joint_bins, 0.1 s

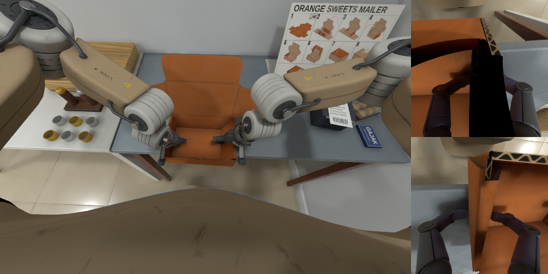R joints 84 12 -104 116 -71 -28 101, 318 -73 819, 21 19 -96, -1 98 19, 39, tips 0 -30 133, 0 26 129. L joints 93 5 -123 121 -69 -33 114, 327 140 802, 34 1 -94, 1 100 2, 4, tips 0 13 129, 0 -8 129. Torso joints 488. Base. Head 3 63. Camera 84 2 1337, 45 2 -89, 4 -100 0

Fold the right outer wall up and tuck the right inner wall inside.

128 127 128 128 127 128 129 55 128 130 127 128 125 128 128 128 128 128 128 128 128 0 128 128 128 128 128 128 128 128 128 128 128 128
